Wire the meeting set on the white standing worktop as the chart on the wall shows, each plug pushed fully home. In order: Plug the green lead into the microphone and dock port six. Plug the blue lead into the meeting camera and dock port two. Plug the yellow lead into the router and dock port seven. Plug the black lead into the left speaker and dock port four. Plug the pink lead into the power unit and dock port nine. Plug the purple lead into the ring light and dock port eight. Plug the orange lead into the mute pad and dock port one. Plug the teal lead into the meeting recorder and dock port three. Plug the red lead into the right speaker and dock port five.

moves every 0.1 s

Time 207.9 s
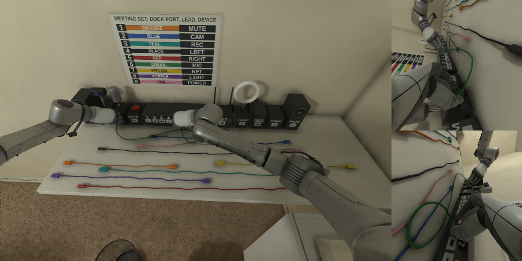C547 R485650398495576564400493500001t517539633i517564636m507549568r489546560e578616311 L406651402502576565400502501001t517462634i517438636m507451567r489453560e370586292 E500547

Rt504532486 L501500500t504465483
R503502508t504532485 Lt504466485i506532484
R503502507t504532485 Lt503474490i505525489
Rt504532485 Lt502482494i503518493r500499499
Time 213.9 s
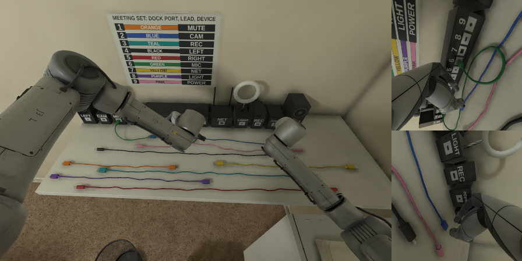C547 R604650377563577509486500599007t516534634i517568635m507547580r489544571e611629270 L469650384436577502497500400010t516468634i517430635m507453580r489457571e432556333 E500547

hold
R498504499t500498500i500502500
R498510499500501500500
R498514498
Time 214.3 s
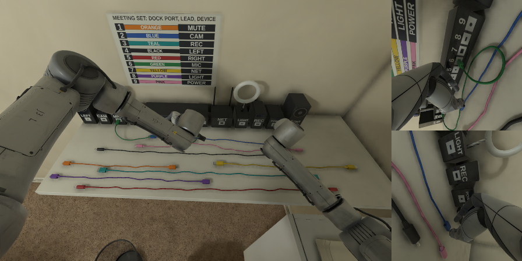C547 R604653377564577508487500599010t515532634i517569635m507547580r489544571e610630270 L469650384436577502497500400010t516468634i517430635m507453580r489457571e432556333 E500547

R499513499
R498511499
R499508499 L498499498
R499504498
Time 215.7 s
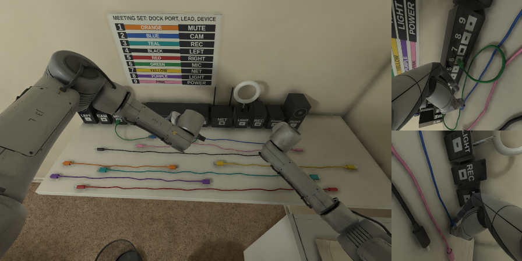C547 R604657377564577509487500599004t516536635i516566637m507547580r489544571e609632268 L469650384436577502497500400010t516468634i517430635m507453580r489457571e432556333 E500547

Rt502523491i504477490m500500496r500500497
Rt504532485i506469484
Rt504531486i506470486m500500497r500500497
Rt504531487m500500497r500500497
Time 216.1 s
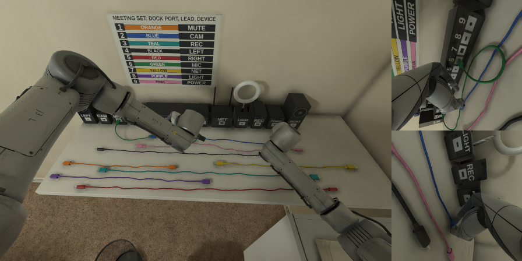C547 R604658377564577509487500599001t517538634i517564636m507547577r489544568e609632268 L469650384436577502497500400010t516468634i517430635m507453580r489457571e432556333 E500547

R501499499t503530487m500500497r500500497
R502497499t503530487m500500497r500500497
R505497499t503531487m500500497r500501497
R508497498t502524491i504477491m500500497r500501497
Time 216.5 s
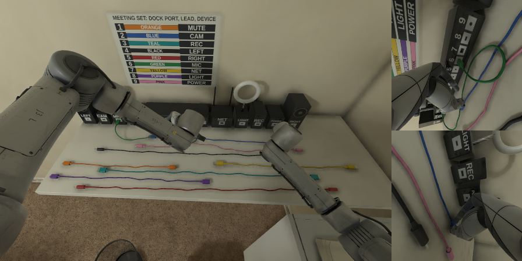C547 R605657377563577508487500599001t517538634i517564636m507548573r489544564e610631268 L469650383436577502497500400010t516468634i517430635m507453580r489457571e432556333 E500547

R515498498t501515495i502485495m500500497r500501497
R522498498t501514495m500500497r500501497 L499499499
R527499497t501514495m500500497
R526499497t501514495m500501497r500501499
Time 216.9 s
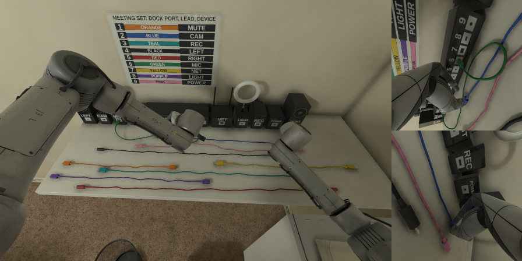C547 R613657376564577508487500599002t516538634i517565636m507548569r489545561e614629266 L469650384436577502497500400010t516468634i517430635m507453580r489457571e432556333 E500547

R521498498t501515496r500501499
R513498499t501515496
R506499499t501515495
Rt501515495
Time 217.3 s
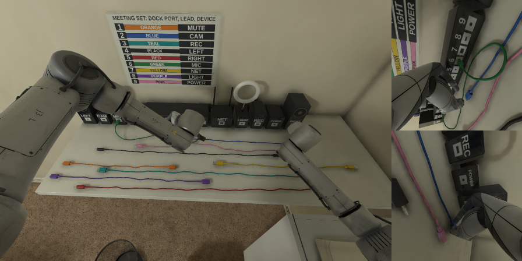C547 R620657376563577508487500599003t516538635i517564636m507549567r489546560e617628264 L468650384436577502497500400010t516468634i517430635m507453580r489457571e432556333 E500547

Rt501515495
Rt501515495
Rt501515495 L499500499
Rt501515495 L499505499501502500500
Rt501515495 L499511499501504501500
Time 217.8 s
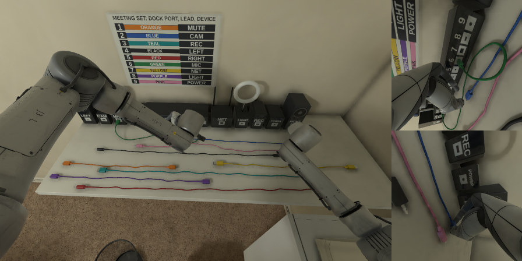C547 R620657376563577508487500599003t516538634i517564636m507549567r489546560e617628264 L469650384436577502497500400010t516468634i517430635m507453580r489457571e432556333 E500547

Rt501515495 L499514499
Rt501515495 L499515499500501500500
Rt501515495 L499512499
Rt501515495 L499509499
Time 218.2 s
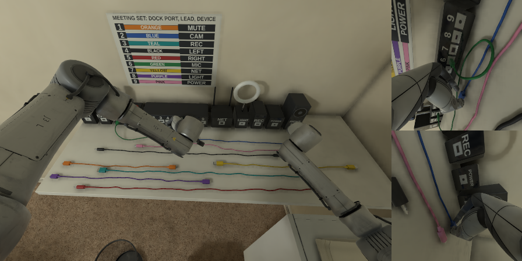C547 R620657376563577508487500599003t516538634i517564636m507549567r489546560e617628264 L469657384436576505493500400010t516468634i517430635m507453580r489457571e433561333 E500547

Rt501515495
R499498498t501515495 L499501498
Rt501515495
Rt501515495 Lt500495499i501505499m500500499r500500499
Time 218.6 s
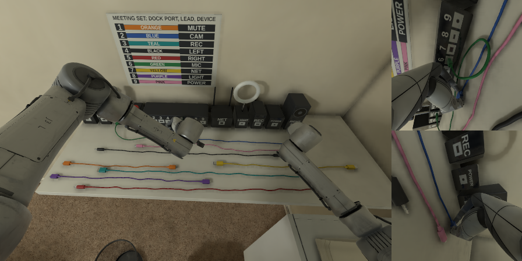C547 R620657376563577508487500599003t516538634i517564636m507549567r489546560e617628264 L469658384436576505493501400010t516468634i516430635m507453580r489457571e433562333 E500547

Rt501515495 Lt501490497i502511497m500500497r500500497
R499501499t501515495 L498501499t502481494i503520493m500500496
R499502499t501515495 Lt503474490i505526489r500500497
R499502499t501515495 Lt502475490m500500497r500500497
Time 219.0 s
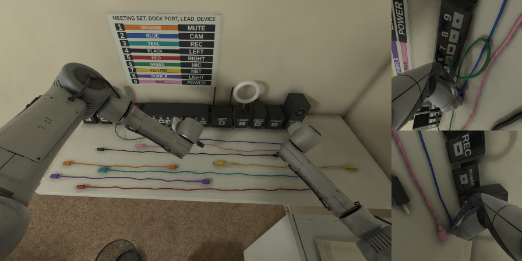C547 R620658376564577508487500599003t516538634i517564636m507549567r489546560e617628264 L469658384436576505493501400002t517462633i517436634m507453576r489457568e433562333 E500547

Rt501517494i503483494 Lt502475490m500500497r500500497
R499498499t502520493i504480492 L499498499t502475490i505524490m500500497r500500497
R499493498t502523492i504477491 L499493499t502475490m500500497r500499497
R498479494t502525490i504474489e507494502 L499479494t502478492i504522491m500500497r500499497e497483501
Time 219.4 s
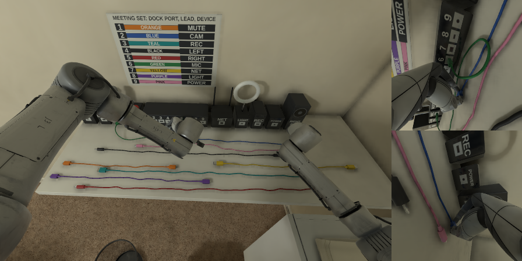C547 R620657376564577508487500599002t516538634i517564636m507549567r489546560e617628264 L469657384436576505493500400001t517462633i517436634m507453573r489456564e433562333 E500547

R497464488t501518493i502482493e512490501 L499465487t501486495i503514495m500500497r500499497e493472501
R497455479t501516494i502484494 L499456479t500490497i502511497m500500497e490468501
R497456472t501519493i500480492e508493499 L499456473t500487495i502514495m500499497r500499498e490469499
R496466467t502522492i504478491e511494487 L499466467t501484494i503517493r500498499e492475498
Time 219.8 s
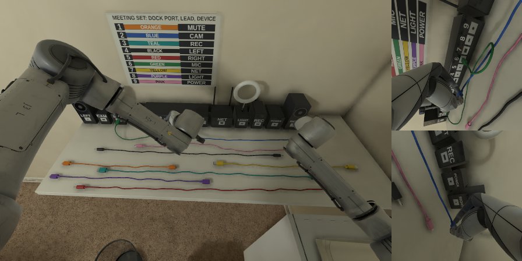C547 R619641369563577509487500599002t516538634i517564636m507549567r489546560e622624262 L469642377436577505493501400002t517462633i517435635m507453569r489455561e428549333 E500547

R494478467t503525490i505475489 L499478466t501480493i503520492
R487488479500498499500t503528488i505472487 L495489479499502501500t502477491i504522490
R478495495499496499500t503531487i506470486 L489496494499505501500t502475490i504525489
R465499507499493500500t504531487 L482499505499508500500t502475489
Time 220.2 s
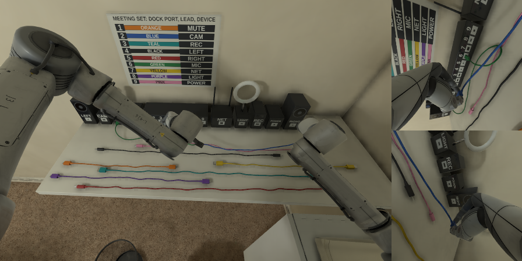C547 R614636361564576511483500599002t517538634i518564636m507549567r489546560e624624258 L467636369436576508489501401002t517462633i518436634m507452568r489453560e424544333 E500547

R455499511500490500500t502524491i503477490 L478500507499510500500t501482493i502518493m500499499
R449499511500488500500t501515495i502485495r500501500 L474499508500512500500t500487496i499513495r500500499
R448498510500488500500t501514495 L472499508500514500500t501484494i500517493e470490490
R448498510500488501500t501515495 L472499508500515500500t502480493i504519492
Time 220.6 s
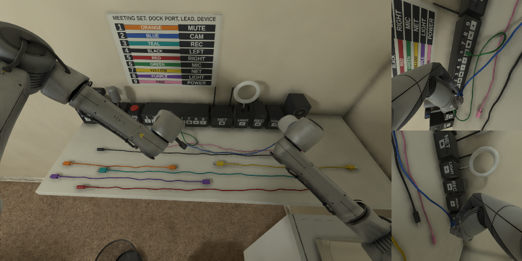C547 R597636365562576519470500596002t516538634i517564636m507549567r489547560e618626265 L459636372437576516475500403003t516463633i517436634m507451567r489453560e413541328 E500547

R448499510500487501500t501515495 L472499508500515499500t502477491i504522491
R448499511500487500500t501515496 L471499508500514499500t503475489i505525489m500500501r500500501e459501482
R448499511500487500500t501515496r500499500 L471500508500514499500t503475489e456507479
R448499511500487501500t501515495 L470500508500515500500t503473489i505526488e453512475
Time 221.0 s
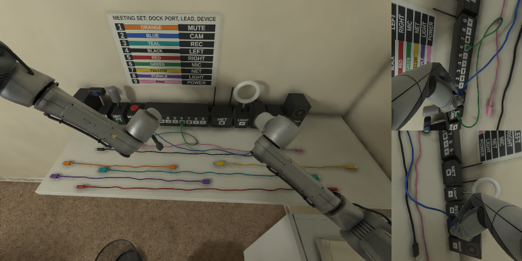C547 R573635371557576531452501588003t516538635i517564636m507549567r489547560e610628274 L447636377443576530453500412002t517462633i517436634m507451567r489453560e397540321 E500547

R448500510500487501500t502518493i503482493 L470500507501515500500t503473489e455512473
R448500508500487501500t502521492i504479492 L471500506501515499500t503473489
R448500508500487501500t502519493i504481492 L471500506500515499500t503473489i505527488
R449500508500487501500t502521493i504479492 L472500506500515499500t503474489
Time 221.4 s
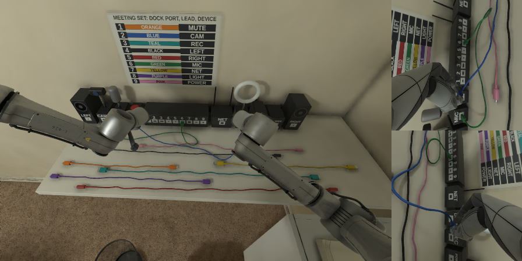C547 R552636376550577540437501577002t516538634i518564636m507549567r489546560e602629282 L436636380451576542435500424002t517462633i517436634m507451568r489453560e381542310 E500547

R449501507500487500500t502524491i503476490e479497521 L472500506500514499500t503474489
R449501506501487500500t503527489i503474488e479496520 L472500505500514499500t502474489
R449501505501487501500t504530487i503471486 L472500505500515500500t502474489
R449501504500487501500t504531486i504470485 L471501504500515500500t502474489
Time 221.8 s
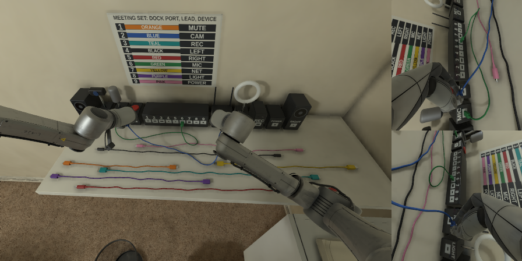C547 R530637379542576549424501565002t516538634i517564635m507549567r489546560e593628290 L425637383460576551421500438002t517462633i517436635m507451568r489453560e371542300 E500547

R449501503500487501500t504531486i506470486 L471501503500515499500t502474489
R449501503500487501500t504531487 L472501502500515499500t502474489
R449502502500487501500t504530487 L472502501500515499500t502474489
R449502501500487501500t504531487 L472502500500515499500t502474489
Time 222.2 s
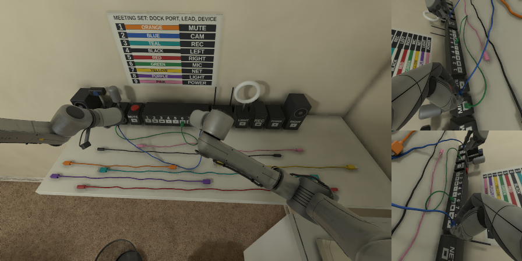C547 R508638381533576556413501550002t517538634i517564635m507549567r489546560e582626297 L414638385472576558410500457002t517462633i517436635m507451568r489453560e362550288 E500547

R450502501500487501500t504531487 L470503499500514500500t502474489
R450502500500487501500t504531487 L469502499500514500500t502474489
R450503499500487501500t504531486 L470502499500514500500t502474489e493542476
R450503499500487501500t504531486 L471503499500514500500t502474489
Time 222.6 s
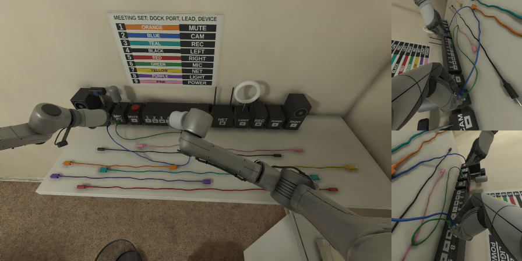C547 R486639382522577560406501533002t517538634i517564635m507549567r489546560e571624303 L402639385485577562403499477002t517462633i517436635m507451568r489453560e356566276 E500547

R450503499500487501500t504531486 L472504500500514500500t502474489
R450503500500487501500t504531486 L473505503501514499500t502474489
R450503500500487501500t504530487 L475508506501514499500t502474489
R453506504500488501500t504530487 L481512510500511500500t502474489
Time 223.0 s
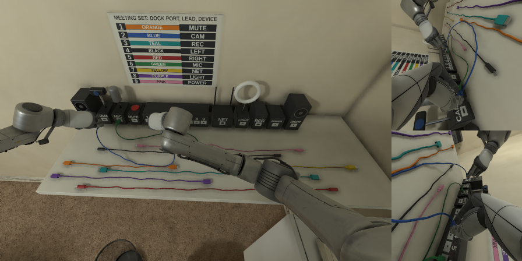C547 R464641382511577563401501516002t517538634i517564636m507549567r489546560e559619308 L390642386498576565400500497002t517462633i517436635m507451568r489453560e357575274 E500547

R458510509500489501500t504530486 L488513514500507501500t502474489
R472514515500492501500t504530486 L495512515500503501500t502474489
R487515517500495501500t504530487 L500510512t501481493i504521492
R498513515t504530487 L502506508t500489497i502513496m500500499r500500499
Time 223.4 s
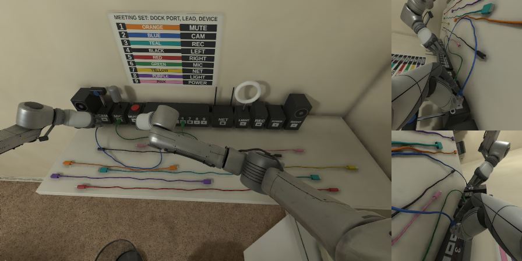C547 R451646387504577564400501504002t517539634i517564636m507549567r489546560e549614311 L387648392503576565400500504002t517462633i517436635m507451568r489453560e363581281 E500547

R501509511t504530487 L502504505t500490497i502512496
R502506507t504530487 L502503504t500489497
R502505505t502523491i504476490 L501502503t500488496
Rt502515495i503484494r500501500 Lt500488496m500500501r500500501
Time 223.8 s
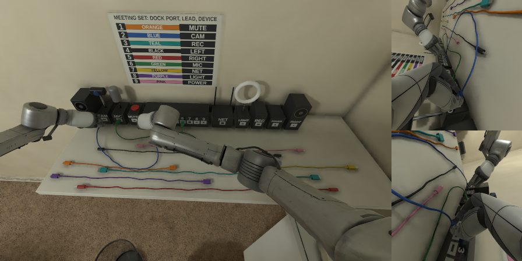C547 R450650392503577564400501504002t517538634i519564636m507549567r489546560e547613312 L387650394502576565400500504004t516463634i517436635m507451567r489453559e365583284 E500547

Rt501514496i500485495 L502499500t500488496
Lt500488496
Rt502515495 Lt500488496
Lt500488496
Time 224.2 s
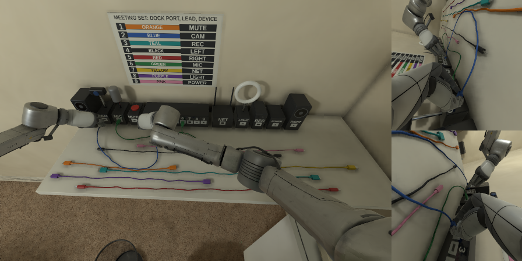C547 R450650392503577564400500504003t516537635i517564636m507549567r489547560e547613312 L387650394502576565400500504003t516463634i517436635m507451568r489453560e365583284 E500547

Lt500488496
Lt500488496
Lt500488496
R502499499 L502498498t500488496
L503498498t500488496
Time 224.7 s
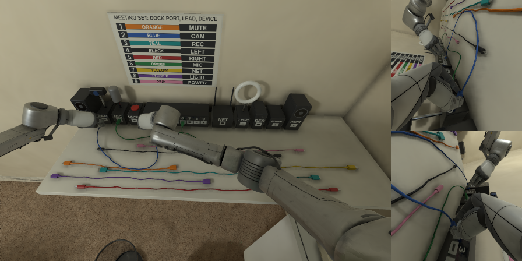C547 R451650392503577564400500504003t516538634i517564636m507549567r489547560e547613312 L387650394502576565400500504003t516463634i517436635m507451568r489453560e365583284 E500547

Lt500488496
Lt500488496
Lt500488496
Lt500488496
R502498499500499502500 L501498500499500499500t500488496
R503498501500499504500 L501498502498500496500t500488496
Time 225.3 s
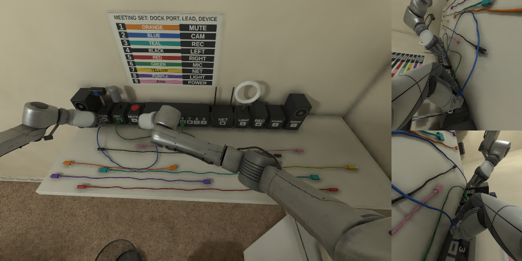C547 R451650392501577564400499503003t516538634i517564636m507549567r489547560e547613312 L388650395503577564400501504003t516463634i517436635m507451568r489453560e366583285 E500547

R504498503500499504500 L502498504498500496500t500488496
R503499504 L502499504t500488496
R501499503 L502499503499500499500t500488496
R500499502 L501498502t501488496i502511496
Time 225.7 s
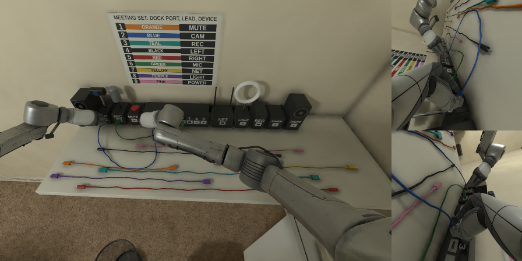C547 R451650394499577564400496502003t516538634i517564636m507549567r489547560e548613312 L388650396506578562400505504003t516463634i517436635m507451568r489453560e368584287 E500547

R501498501 L501498502t501488496
R501498501 L501498502t500488496
R501498501 Lt500489496
R501499501 Lt500489496
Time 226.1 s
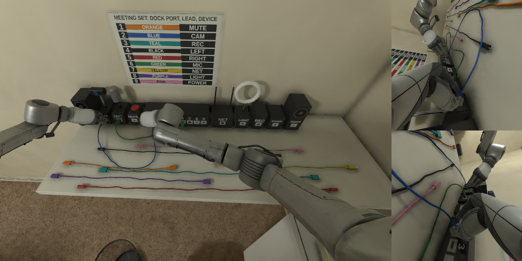C547 R451650395499577564400496502003t516538634i517564636m507549567r489547560e548612313 L388650398506578562400505504003t516463633i518436635m507451568r489453560e369585289 E500547

Lt501485495i502514495
Rt503516495i503483494r500499500 Lt501488496i501511496
Rt503519493i504480492 Lt501488497
Rt504526489i505474488m500500501 Lt501485496i502514495
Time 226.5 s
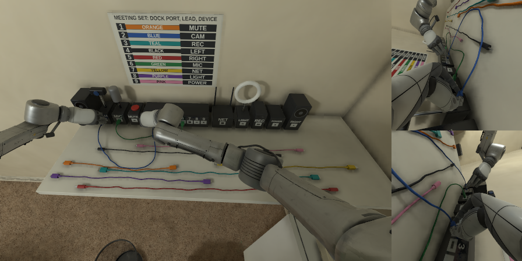C547 R451650395499577564400496502002t516538634i518564636m507549567r489546560e548612313 L388650398506578562400505504003t516463633i517436635m507451568r489453560e369585289 E500547

R502499501t504530487i505470486 L501499499t502481493i503518493
R501499502t503523491i503478491m499500500 L500499500t502478491i503521491
R502500503t504523491i504477490 L501499502t503475489i504524489
R502500504t504527489i504474488 L501499503t502479492i504521491
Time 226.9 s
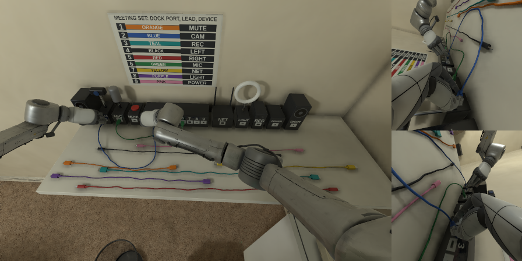C547 R451650396499577564400496503002t517538634i521564636m506549567r489546560e547611313 L388650398506578562400505504002t517462633i517436634m507451568r489453560e369585290 E500547

R502501504t504530487i503471486 L501500503t502476490i505525489
R501501505t505533485i502468483m501500500 L501500504t503473488i506528487
Rt505534484i505467483 L500500505t503469486i506530485
R502501506t505534484 L501500505t503470486
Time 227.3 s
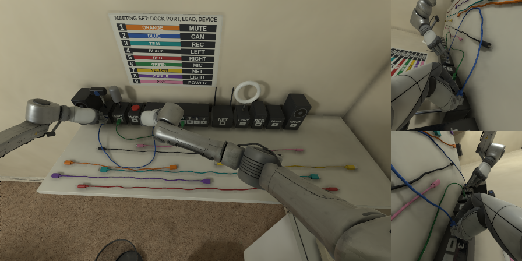C547 R451650397498577564400496502002t517538634i517564635m507549567r489546560e547611314 L387650400506578562400505504002t517461633i517436634m507451568r489453560e371586292 E500547

R503502507t505534484 L501500506t503470486
R503502508t505534484 L501501506t503470486
R503502508t505534484 L501501507t503470487
R503502509t505534484 L501502508t503471487
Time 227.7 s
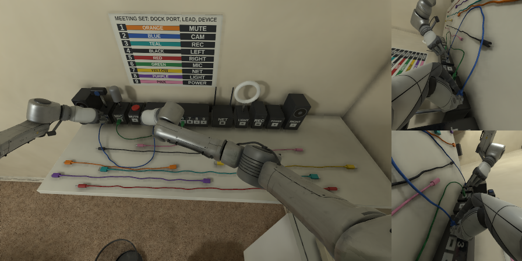C547 R451650399498577564400496502002t517538634i517564635m507549567r489546560e546610315 L387650401506578562400505504002t517461633i517436634m507451568r489453560e372586294 E500547

R503502508t505534484 L501501508t503471486
Rt505534484 L501501506t503470486
R504502509t504534484 L501501507t503470486
Rt504534484i506466483 L501501508t503471487
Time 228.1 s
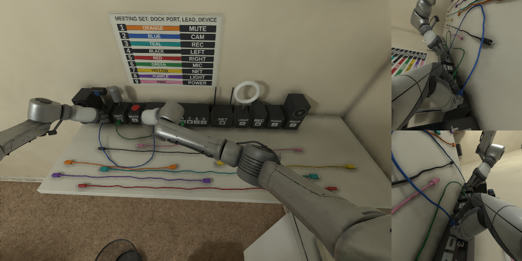C547 R451650400498577564400496502001t517539634i517564635m507549567r489546560e546610316 L387651402507578562400505504002t517461633i517436634m507451568r489453560e373587296 E500547

R503502507t504534484 L501501509t503471487
Rt504534484 Lt503470486
Rt504534484 L501501507t503470486
Rt504534484 L501501506t503470486
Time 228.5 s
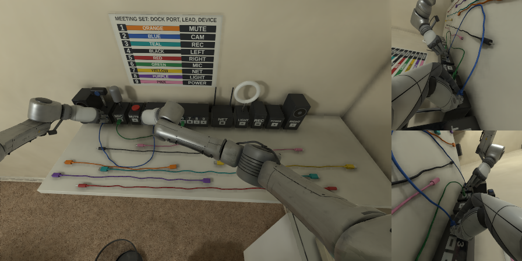C547 R451650400498577564400496502001t517539634i518564636m507549567r489546560e546610316 L387651403507578562400505504002t517461633i518436634m507451568r489453560e374587297 E500547

Rt504534484 Lt503470486
Rt504534484 Lt503470486
Rt504534484 Lt503470486
R503502507t504534484 Lt503470486
R503502506t502518494i502482493 L501501506t501484494i502516494
R502501504t500500499i500499500 L501500504t500501500i500501500
R502500502t500499500i500501500 L501499502i500499500
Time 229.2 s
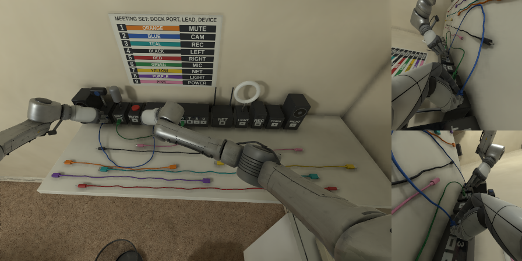C547 R451650399498577564400496502003t516538634i517564636m507549567r489546560e546610316 L387651402506578562400505504003t517462633i517435635m507451568r489453560e373586296 E500547

R502499500 L502499500
R502497497t500499500i500500499 L502496496t500500499
R501492493 L501491492t500500499i500499500
R501486489t500498500i500501500 L501487490
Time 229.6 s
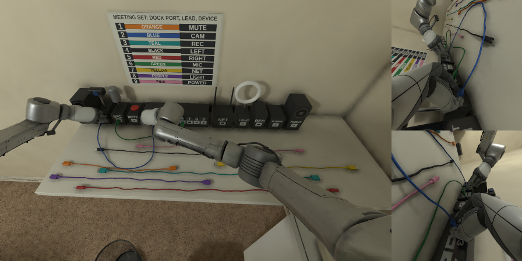C547 R451650397499577564400496502005t516536634i518567636m507549567r489546560e547610313 L387650400506578562400505503006t516464633i517434635m507451568r489453560e371585290 E500547

R501482484i500501500 L501485488
R506478479t500498500m500499503r500499503 L501483485t500503501i500499500m500500502r500502503
R512473473500502500500i499500500m500499505r500499505 L502479480t499504501i499499500m500502507r500503507
R525474473500506500500m500499509r500499506 L509477476500498500500t499504502m500501505r500503507
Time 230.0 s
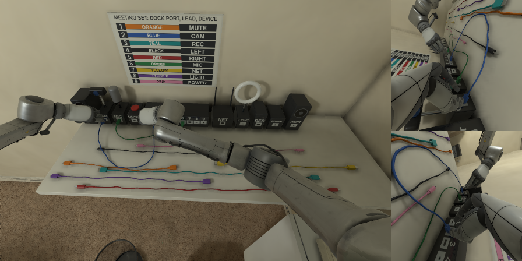C547 R454641389499577564400496503007t516534634i517568636m507548570r489545562e553612313 L387643395506578562400505503008t516466633i517432635m507452570r489455564e364580285 E500547

R540484477500509500500r500499506 L520478474500494500500i499499500m499501507r500501506
R551493483500511499500m499500503r500499506 L531483477500491500500m499499504r500500504
R555497487499512499500m499500502r500499505 L538490482500489500500m499499504r500500503
R554499489499512499500m500500502r500499503 L542496486500488500500m500500502
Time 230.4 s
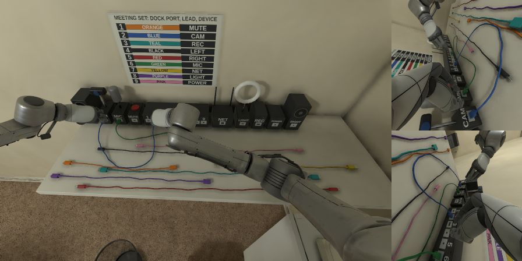C547 R472636382508577563402496517007t516534634i517567636m507547576r489544570e567620308 L398637386497578562400504491011t515468634i516431635m507452577r489457570e357571275 E500547

R554500489499512499500 L543499487500488500500m500500502r500500501
R554500489500513499500m500500502 L543498487500488500500m500500502
R554499488500513499500m500500502 L543498486500488500500m500500502
R551499488500512499500 L542497487500489500500
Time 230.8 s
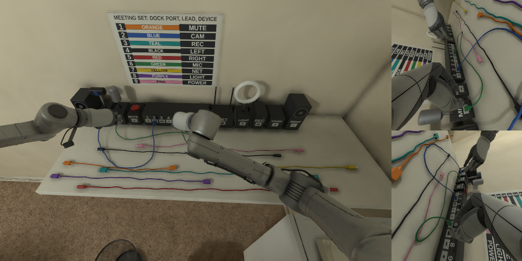C547 R491636378518577561405496532007t516534634i517567636m507547579r489543571e580625299 L412637382487578561403503475010t515468634i516431635m507452579r489457571e357560279 E500547

R545499490499510499500 L538497489500491500500
R540500492499509499500 L533497490500491500500
R542500492500510499500 L532498489499490500500
R548500490500511499500 L535499488499489501500e532472537
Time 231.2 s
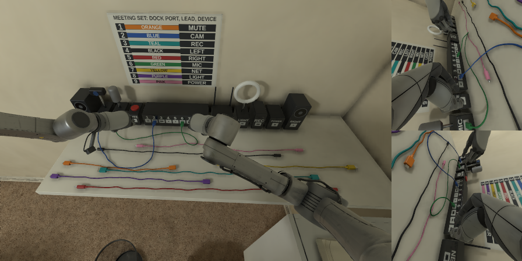C547 R512636374527577557411497546007t516534634i517567636m507547580r489543571e589628292 L428636377478578559408504460010t515468634i516431635m507453580r489457571e367540294 E500547

R553499488500512500500 L540499487499488501500e532487535
R554498488500512500500 L542500486500487502500e529499532
R555499488500513499500 L543500486500487502500e527511529
R554499489500513499500e528498480 L543500486500487502500e527520527
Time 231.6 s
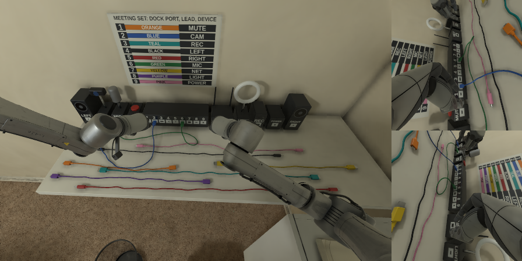C547 R531636370535577553419497558007t516534634i517567636m507547580r489543571e601629282 L442636373469578554416503446010t515468634i516431635m507453580r489457571e378538307 E500547

R554500489499512499500e528497479 L543501486499487501500e531521529
R554500489499512499500e526496477 L543500487500487501500e538516531
R554500488499512499500 L544500487500487501500e545514532
R554500488500513499500 L544500487500487501500e548514530
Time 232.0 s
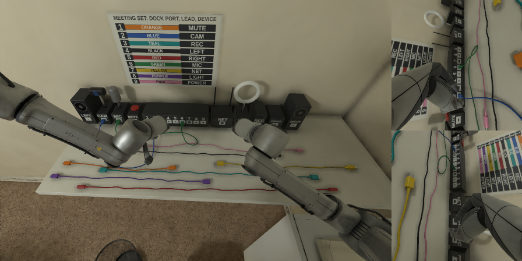C547 R556636365545578544432498573007t516534634i517567636m507547580r489543571e612628272 L460636368457578546429502430010t515468634i516431635m507453580r489457571e392544319 E500547

R553499488500513499500 L544500487500487501500e550513528
R553499488500512499500 L544500487500487500500e553515524
R553498489500512499500 L544500488500487500500e554513522
R552501488500512499500 L543501487500487500500e555515518
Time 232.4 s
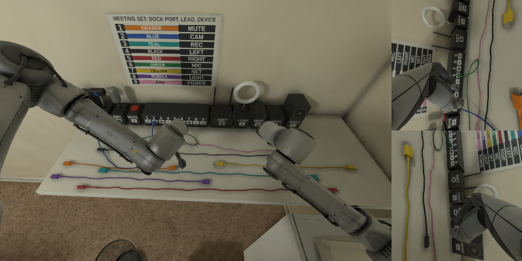C547 R578636360552578536445498584007t516534634i517567636m507547580r489543571e621625261 L477636363449578537443501418010t515468634i516431635m507453580r489457571e413550329 E500547

R552500489500512499500 L543500487500488501500e556515514
R553499489500512499500 L543500487500488501500e559509511
R553499489500512499500 L543500487500487500500e558508507
R553499488500512499500 L542499488500487500500
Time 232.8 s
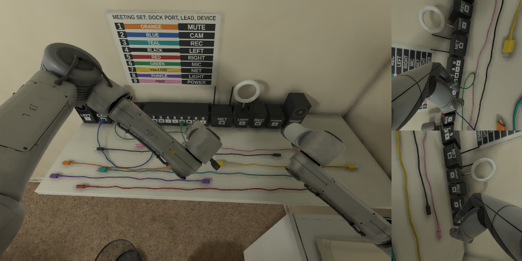C547 R601636356557578526460498592007t516534634i517567636m507547580r489543571e629621251 L494635358442577527459501409010t515468634i516431635m507453580r489457571e436553334 E500547

R552499488500512499500 L541499488500487500500
R551500488500512499500 L540500487500487500500e554507497
R552499489499512499500e510489484 L540500487500488500500e558498494
R552499489499513499500e509488485 L541499488500488500500e559492490
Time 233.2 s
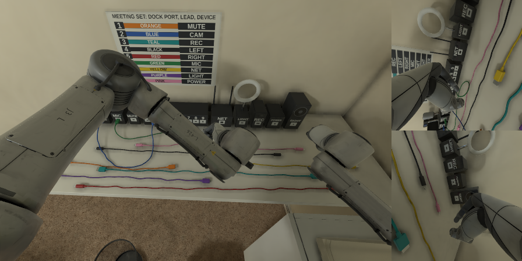C547 R623636351561578516476499597007t516534634i517567636m507547580r489543571e634617242 L511635353438577515477500403010t515468634i516431635m507453580r489457571e457555333 E500547

R553498489500513499500 L540502488500488500500e555497487
R552501488500512499500 L537508488500488500500e552504484
R551503489500511499500 L529513491500491500500e540515485
R548507490500511499500 L519518494500494500500e523528488
